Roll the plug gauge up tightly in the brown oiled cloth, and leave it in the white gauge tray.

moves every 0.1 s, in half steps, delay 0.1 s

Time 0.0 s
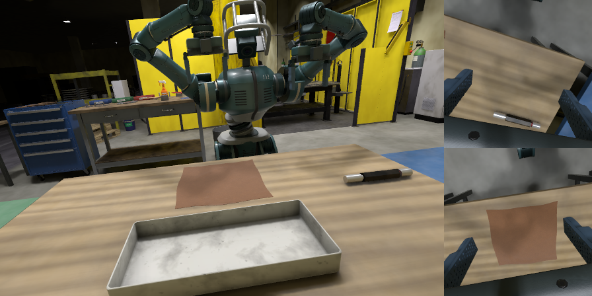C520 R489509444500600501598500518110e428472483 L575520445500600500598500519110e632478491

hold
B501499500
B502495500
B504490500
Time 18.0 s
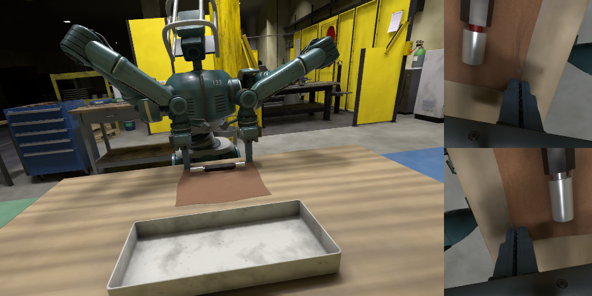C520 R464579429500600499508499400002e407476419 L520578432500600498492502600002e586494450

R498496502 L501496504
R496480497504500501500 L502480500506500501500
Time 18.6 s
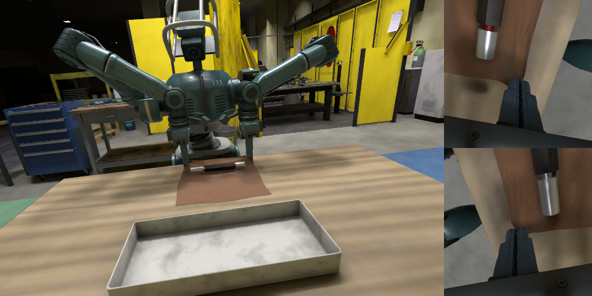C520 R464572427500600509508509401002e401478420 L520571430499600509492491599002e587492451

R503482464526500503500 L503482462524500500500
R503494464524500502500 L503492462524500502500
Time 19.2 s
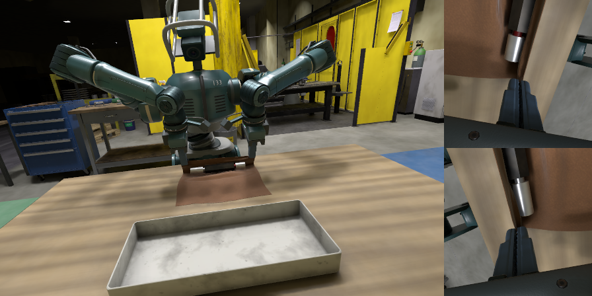C520 R465569416498594534508534406002e399487414 L521568419497594534492465593001e581497444

R502512480524498502500 L502514480522500502500
R501514486522498502500 L501516484522500500500
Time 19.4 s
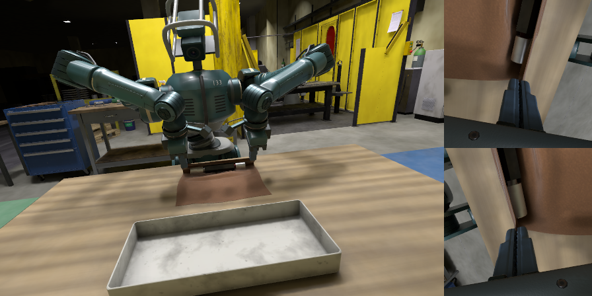C520 R465570414497590543508543410002e400491412 L522569417496591542492458590001e579499441

R499516492514500503500 L501518492514500501500
R498514498504500501510e509504496 L500514498504502499510
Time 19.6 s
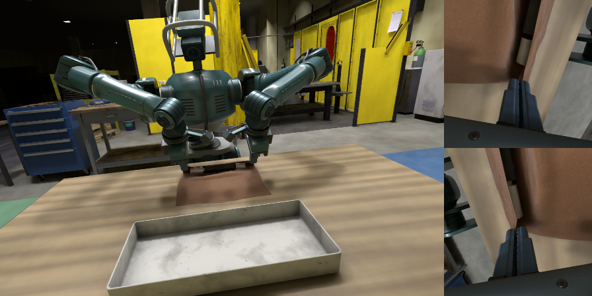C520 R465572412496587550508550414002e402495410 L522571415496587549493451587001e576502438

L502508500500500500500
R500502500 L500504500
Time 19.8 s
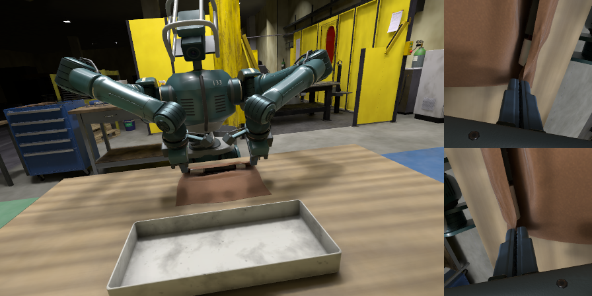C520 R465573412496586550508550414006e403496409 L522572415496587550493450586001e576504437

hold
hold
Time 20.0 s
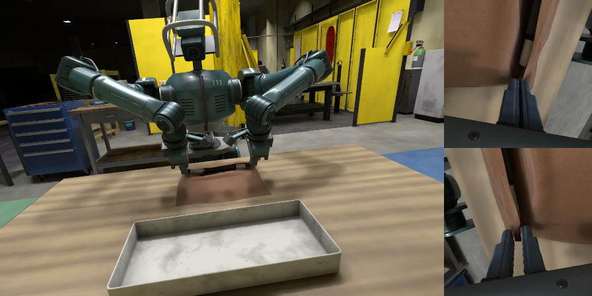C520 R465573412496587550508550414012e403495409 L522573415495586550493450586006e576504437

hold
R500498500 L500496500498500500513
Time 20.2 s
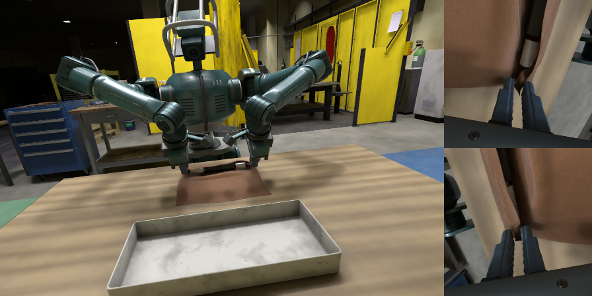C520 R465573412496587550508550414012e403495409 L522573415495587550493450586011e576504437

R502486498493488497503 L507478497490500498500
R509474498485476493527 L517460495482500499500
